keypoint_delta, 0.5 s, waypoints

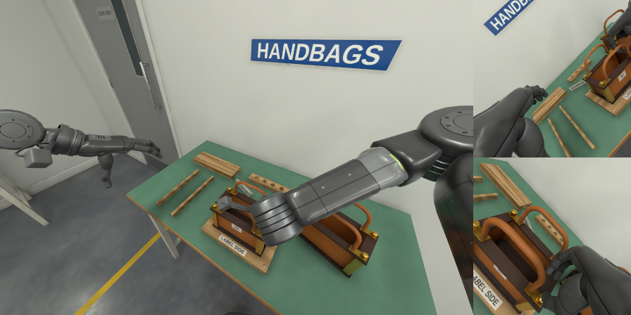R 81 443 256, -1 100 0, 30 1 95, 28, tips 14 27 123, 24 69 125, 6 69 126, -10 40 66, -22 39 60. L -288 305 337, 13 98 12, -73 18 -66, 96, tips 16 25 115, 21 -120 115, 4 -120 117, -13 -121 113, -28 -116 93. Base. Camera 1408, 0 61 79, 100 0 0

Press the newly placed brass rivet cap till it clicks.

R518450509505501506503499498t501499502i500499501m500499500r500500500l500500500 L500500504500500500500500500t500501499m500499500r500500500l500499500 B500500500
